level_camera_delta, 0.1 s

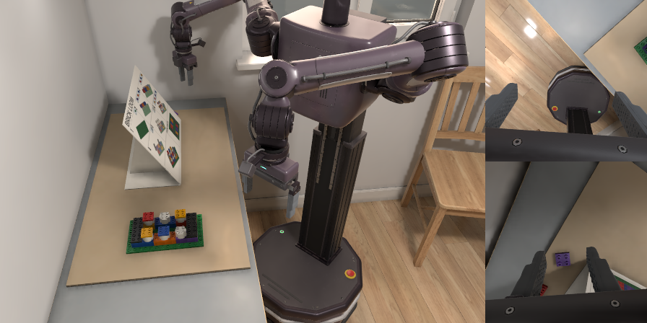R -236 775 1534, 0 100 0, 67 0 -74, 46. L 61 617 643, 0 100 0, -75 0 66, 110. Base. Camera 1730, 0 62 78, 100 0 0

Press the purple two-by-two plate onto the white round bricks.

R490514493497500504500 L500500500500500500500 B500500500
